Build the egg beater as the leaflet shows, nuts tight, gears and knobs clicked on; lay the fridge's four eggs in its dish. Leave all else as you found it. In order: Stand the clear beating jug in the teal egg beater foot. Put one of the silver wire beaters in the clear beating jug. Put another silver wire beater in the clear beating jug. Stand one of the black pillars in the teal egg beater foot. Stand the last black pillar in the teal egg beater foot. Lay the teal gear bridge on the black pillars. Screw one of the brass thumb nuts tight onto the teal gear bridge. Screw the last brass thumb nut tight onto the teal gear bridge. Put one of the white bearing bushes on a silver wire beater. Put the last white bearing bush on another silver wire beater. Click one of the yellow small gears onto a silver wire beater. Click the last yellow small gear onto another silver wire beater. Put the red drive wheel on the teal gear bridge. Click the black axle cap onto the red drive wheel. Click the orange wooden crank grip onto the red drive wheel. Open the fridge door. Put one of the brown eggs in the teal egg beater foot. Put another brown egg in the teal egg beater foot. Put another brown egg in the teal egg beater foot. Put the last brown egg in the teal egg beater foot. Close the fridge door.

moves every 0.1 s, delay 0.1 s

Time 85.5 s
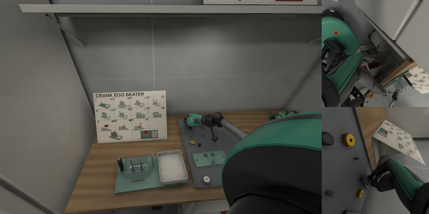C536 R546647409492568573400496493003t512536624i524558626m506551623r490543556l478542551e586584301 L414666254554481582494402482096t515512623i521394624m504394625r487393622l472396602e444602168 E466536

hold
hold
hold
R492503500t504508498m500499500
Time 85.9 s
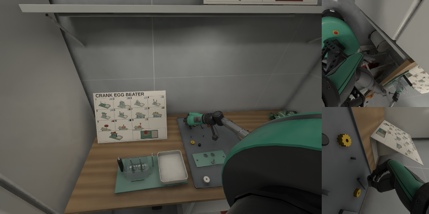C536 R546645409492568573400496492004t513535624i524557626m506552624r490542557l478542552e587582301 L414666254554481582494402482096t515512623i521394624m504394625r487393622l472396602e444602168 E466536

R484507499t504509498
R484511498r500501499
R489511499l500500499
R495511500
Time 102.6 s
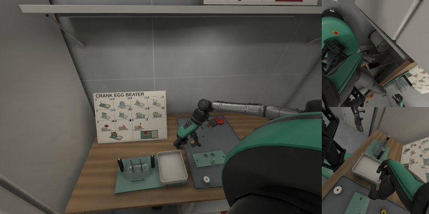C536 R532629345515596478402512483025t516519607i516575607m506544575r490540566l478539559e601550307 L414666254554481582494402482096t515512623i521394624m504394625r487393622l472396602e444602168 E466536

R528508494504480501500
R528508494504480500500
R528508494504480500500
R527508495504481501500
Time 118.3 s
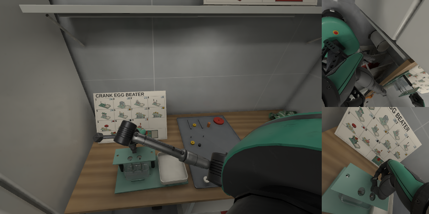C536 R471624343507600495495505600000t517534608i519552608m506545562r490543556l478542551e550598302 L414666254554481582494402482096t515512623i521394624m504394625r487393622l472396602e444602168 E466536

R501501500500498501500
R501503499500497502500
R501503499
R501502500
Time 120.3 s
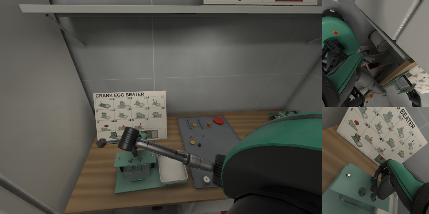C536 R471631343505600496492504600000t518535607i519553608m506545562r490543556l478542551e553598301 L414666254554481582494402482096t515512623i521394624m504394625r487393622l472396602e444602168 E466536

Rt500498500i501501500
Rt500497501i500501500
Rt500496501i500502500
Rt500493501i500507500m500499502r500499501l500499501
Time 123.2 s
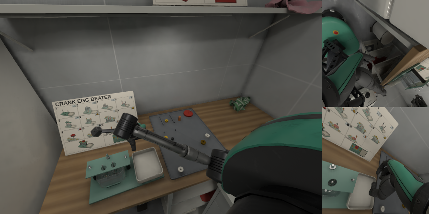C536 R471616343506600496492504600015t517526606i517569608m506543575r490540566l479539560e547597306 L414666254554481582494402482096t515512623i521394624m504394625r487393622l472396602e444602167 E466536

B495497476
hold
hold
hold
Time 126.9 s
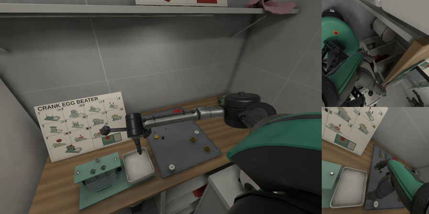C536 R479619347505600496492504600083t515499624i523595625m507599625r490540566l479539560e562559330 L415666254554481582494402482096t515512623i521394624m504394625r487393622l472396602e445602168 E466536

R547515522501500501500t500514500i500488500m500488500
R547515522t500514500i500489500m500488500
R546515522500500501500t500506500i500488500m500488500
R546515523501500501500t500503500i500495500m500489500
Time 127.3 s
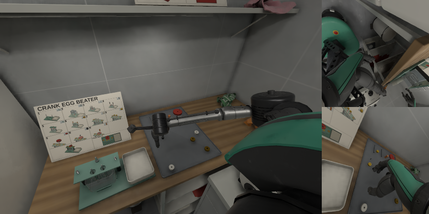C536 R498625356504600497492503600051t515516624i523581626m507584625r490540566l479539560e579555325 L414666254554481582494402482096t515512623i521394624m504394625r487393622l472396602e444602168 E466536

R546515523501500501500t500502500i500496500m500495500
R547515522501500501500i500498500m500496500
R546515522t500504500i500497500
R546515522501500501500t501520496i499489498m499489497r500500498l500500498
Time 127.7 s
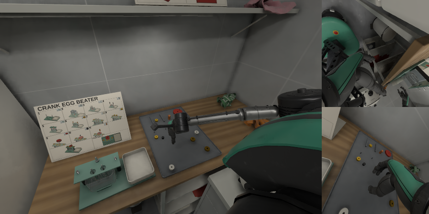C536 R517632365503600498492502600042t515518624i523575625m507575625r490540566l479539560e592549317 L414666254554481582494402482096t515512623i521394624m504394625r487393622l472396602e444602168 E466536

R546516522t500504500i500498500m500498500r500500499l500499500
R546515522501500501500t499496501i501503501m500502501r500500501l500500501
R544514521501500501500i501506501r500500501l500500501
R540513519501500501500
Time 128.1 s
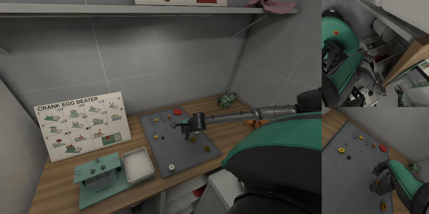C536 R536638375501600499492501600035t515523624i524573626m506573625r490540566l479539560e598545312 L414666254554481582494402482096t515512623i521394624m504394625r487393622l472396602e444602168 E466536

R533511516501500501500t500498500m500501500
R524508512
R513504507
R504501502
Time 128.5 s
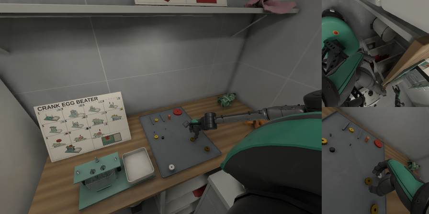C536 R548643381500600500491500600039t515520625i524574626m506574625r490540566l479539560e600543310 L414666254554481582494402482096t515512623i521394624m504394625r487393622l472396602e444602168 E466536

hold
hold
hold
R498509500
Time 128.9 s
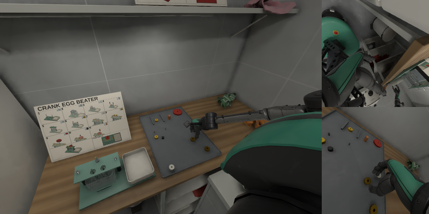C536 R549643381500600500491500600039t515520625i524574626m506574625r490540566l479539560e601543309 L414666254554481582494402482096t515512623i521394624m504394625r487393622l472396602e444602168 E466536

R497519501
R497525500
R498523500t500504500i500496500m500497500
R499515500t500506500i500494500m500495500
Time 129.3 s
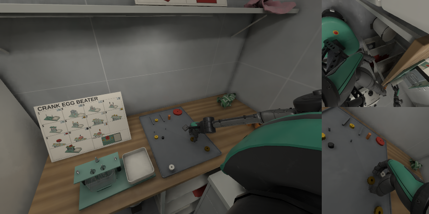C536 R548650381500600500491500600039t515520625i524574626m506574625r490540566l479539560e598547311 L414666254554481582494402482096t515512623i521394624m504394625r487393622l472396602e444602168 E466536

R501506500i500494500m500495500
R501502500t500505500i500494500m500495500
Rt500505500i500494500m500495500
R500501500i500494500m500495500
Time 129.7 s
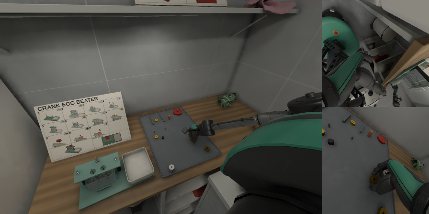C536 R548654381500600500491500600026t515526625i524566626m506568625r490540566l479539560e597549313 L414666254554481582494402482096t515512623i521394624m504394625r487393622l472396602e444602168 E466536

R500502500t500500499m500499500
Rt501509498i499496499m500497499r500500499l500500499
Rt502518495i499494497m500494497r500500497l501500497
Rt503524493i498491497m499491496
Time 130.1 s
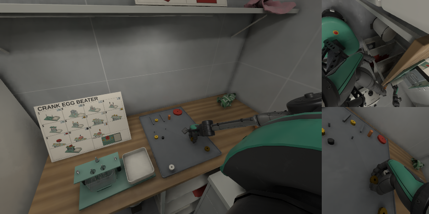C536 R548654382500600500491500600022t515527624i524563626m506566625r490540565l478539559e597550313 L414666254554481582494402482096t515512623i521394624m504394625r487393622l472396602e444602168 E466536

Rt502522493i498490497m499490496r500500497l501501497
R499498500i498489497r500500497
R495489498m500489496r500500497l500500498
R488479495500499500500r500500497l500500498
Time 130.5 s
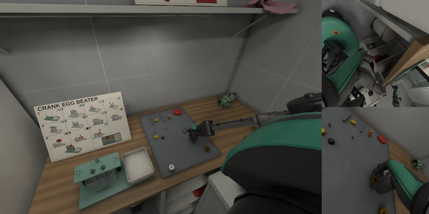C536 R548654381500600500491500600020t515530624i524563625m505566625r490540562l479540556e597549313 L414666254554481582494402482096t515512623i521394624m504394625r487393622l472396602e444602168 E466536

R472477488500498500500
R457481481500497501500r500501497l500501498
R449484478500497500500e491502509
R448485478500497500500e487507511
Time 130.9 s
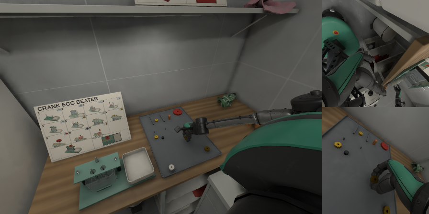C536 R535645375500600500488500599020t515529624i524563625m506566625r490540558l479540553e597548312 L414666254554481582494402482096t515512623i521394624m504394625r487393622l472396602e444602168 E466536

R448484478500497500500r500501498l500501498e485509512
R449487476499497500500
R448484478
R449484477500498500500t501520494r499502499
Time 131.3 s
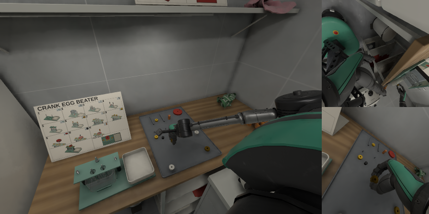C536 R513639366500600500484500599020t515529624i524563625m506566625r490541556l478542551e591551317 L414666254554481582494402482096t515512623i521394624m504394625r487393622l472396602e444602168 E466536

R449485477500497500500
R449486477500497500500
R448485477500497500500e466513515
R449485478500497500500e462511515
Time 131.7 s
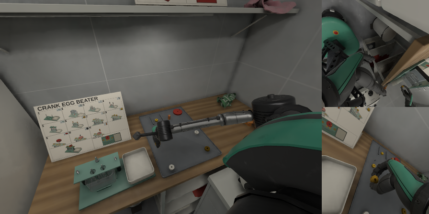C536 R492633356500600500481500598020t515529624i524563625m506566625r490543556l478542551e580557323 L414666254554481582494402482096t515512623i521394624m504394625r487393622l472396602e444602168 E466536

R449485478499497500500e460510513
R449485477499497500500e457511511
R449484477500497501500e455510508
R449486477500497501500e453509506
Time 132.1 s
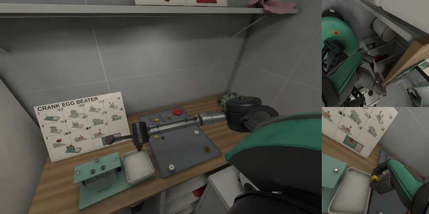C536 R471626346500600500477500597020t515529624i524563625m506566625r490543556l478542551e564562328 L414666254554481582494402482096t515512623i521394624m504394625r487393622l472396602e444602168 E466536

R449484478500497500500e451506503
R449485477500497500500e449505500
R449484477500497500500e449502497
R449486477500497500500e449501494
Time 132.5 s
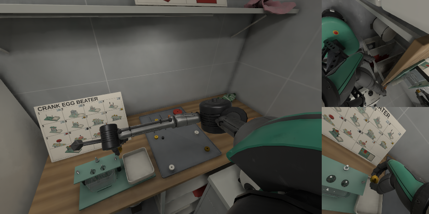C536 R450621337500600500473500596020t515529624i524563625m506566625r490543556l478542551e543565330 L414666254554481582494402482096t515512623i521394624m504394625r487393622l472396602e444602168 E466536

R449484477501497501500e449499491
R449485477500497501500e450497488
R449485477500497501500e451495484
R452489479e454495481
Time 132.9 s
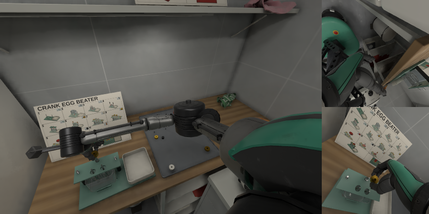C536 R428614327500600500469500595020t515529624i524563625m506566625r490543556l478542551e522564326 L414666254554481582494402482096t515512623i521394624m504394625r487393622l472396602e444602168 E466536

R464505484501498500500
R478522490500498500500
R491527496500498501500
R498522499
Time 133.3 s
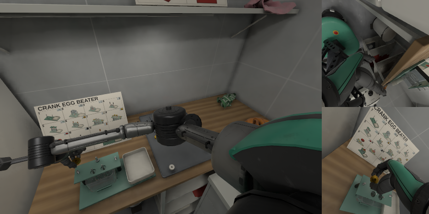C536 R415618321501600500466500594020t515529624i524563625m506566625r490543556l478542551e508565319 L415666254554481582494402482096t515512623i521394624m504394625r487393622l472396602e445602168 E466536

R501513500t500520493
hold
hold
hold
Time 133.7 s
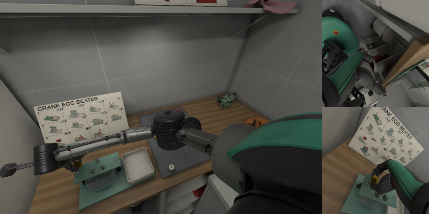C536 R415623321500600500465500594020t513529624i524562625m506566625r490543556l478542551e507567317 L414666254554481582494402482096t515512623i521394624m504394625r487393622l472396602e444602168 E466536

hold
hold
R499501495
R497503490
R496503489
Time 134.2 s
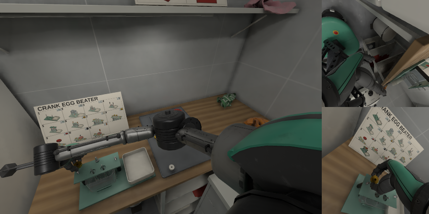C536 R415623321499600500465500594020t513529624i524562625m506566625r490543556l478542551e507567317 L414666254554481582494402482096t515512623i521394624m504394625r487393622l472396602e444602168 E466536

R497502492t503520494
R499503497
R501505501
R501505502
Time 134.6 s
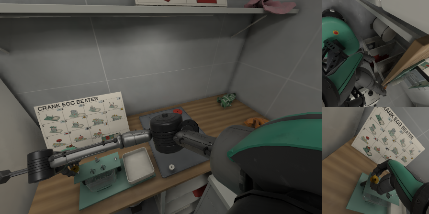C536 R413624317500600500465500594020t514529624i524562625m506566625r490543556l478542551e506568315 L414666254554481582494402482096t515512623i521394624m504394625r487393622l472396602e444602168 E466536

R501504501
hold
hold
R501503501
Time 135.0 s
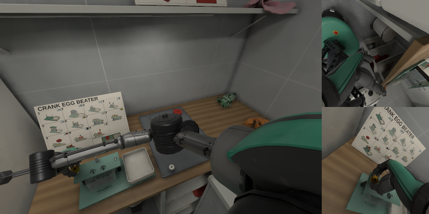C536 R413625318499600500465499594020t514529624i524562625m506566625r490543556l478542551e505569315 L414666254554481582494402482096t515512623i521394624m504394625r487393622l472396602e444602168 E466536

hold
R501503501
R500503501
R499503501
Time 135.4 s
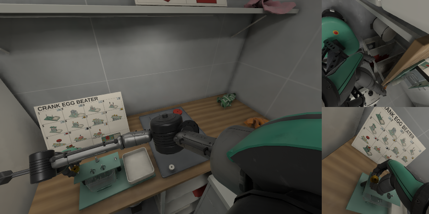C536 R413625318499600500465499594020t515529624i524562625m506565625r490543556l478542551e505569315 L414666254554481582494402482096t515512623i521394624m504394625r487393622l472396602e444602168 E466536

hold
R500503499
R501502499
R502502499
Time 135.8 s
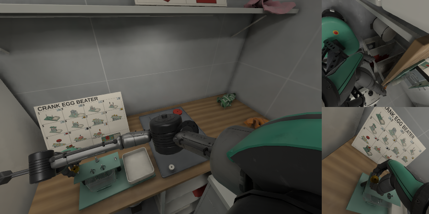C536 R413625318499600500465500594020t515529624i524562625m506565625r490543556l478542551e505569315 L414666254554481582494402482096t515512623i521394624m504394625r487393622l472396602e444602168 E466536

R503502499
R503503500
R503503501
R501501502
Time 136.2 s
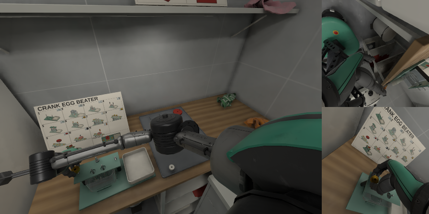C536 R414625317499600500465499594020t515529624i524562625m506566625r490543556l478542551e506569315 L414666254554481582494402482096t515512623i521394624m504394625r487393622l472396602e444602168 E466536

R499499502
R498499502
R498499501
R498499500
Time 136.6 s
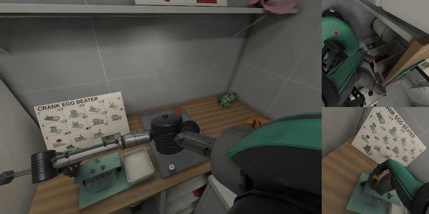C536 R414626318500600500465500594020t514529624i524562625m506565625r490543556l478542551e506569315 L414666254554481582494402482096t515512623i521394624m504394625r487393622l472396602e444602168 E466536

R498499499
R499499498
hold
R500500500
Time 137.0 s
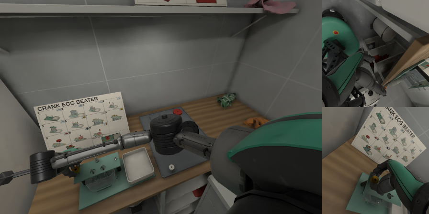C536 R413626318500600500466500594020t514529624i524561625m506565625r490543556l478542551e505569315 L414666254554481582494402482096t515512623i521394624m504394625r487393622l472396602e444602168 E466536

R501500500
Re499496502
hold
hold
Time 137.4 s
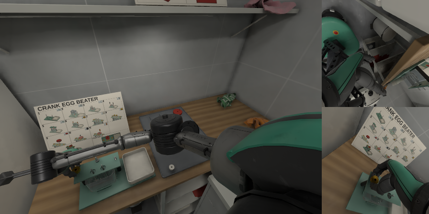C536 R413626318499600500465500594020t514529624i524561625m506565625r490543556l478542551e506569315 L414666254554481582494402482096t515512623i521394624m504394625r487393622l472396602e444602168 E466536

R500501500t502525491i498490496m500488495
R500503500t502520493i498492497m500490496
R500504500t501507498i499497499m500497499
Rt500499500i500501500m500501500
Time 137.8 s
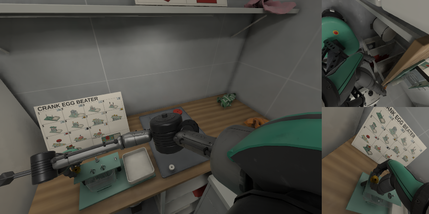C536 R413627318500600500465500594019t514529624i524562625m506566625r490543556l478542551e505569315 L414666254554481582494402482096t515512623i521394624m504394625r487393622l472396602e444602168 E466536

R500501500t500498500m500501500
R502500502t500498500i500502500m500502500
R509500510t500498500i500502500m500502500
R511500517t500497500i500504500m500503500
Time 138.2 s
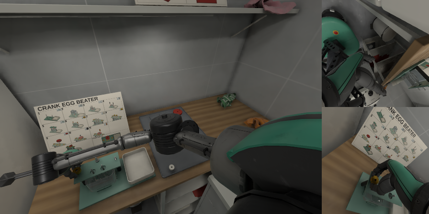C536 R414628318499600500465500594024t514526624i524563625m506567625r490543556l478542551e506569315 L414666254554481582494402482096t515512623i521394624m504394625r487393622l472396602e444602168 E466536

R492500509m500501500
R471500493i500502500
R475499479t503506499m500499500
R496499475t505509499
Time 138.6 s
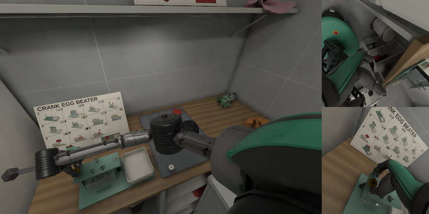C536 R412628321500600500465500594037t509516625i524567625m506570625r490543556l478542551e503569313 L414666254554481582494402482096t515512623i521394624m504394625r487393622l472396602e444602168 E466536

R523501488t502503500i500502500r500498504l500499503e518503512
R538500508r500499504e532501523
R530501524r500499503
R507502525m500492498r500500502l500500502
